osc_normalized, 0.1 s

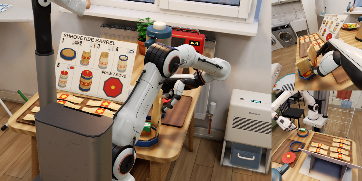R 532 25 894, -60 31 -73, 44 90 2, 31, tips 22 32 176, 21 104 178, 9 64 89, -14 60 80, -31 59 72. Base. Camera -910 -501 1772, 81 36 -47, 42 -91 4

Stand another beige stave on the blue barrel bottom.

[-0.007, 0.001, -0.009, 0.000, 0.000, 0.000, 0.77, 0.000, 0.000, 0.000, 0.000, 0.000, 0.000, 0.000, 0.000, 0.000, 0.000, 0.000, 0.000, 0.000, 0.000, 0.000, 0.000, 0.000, 0.000]
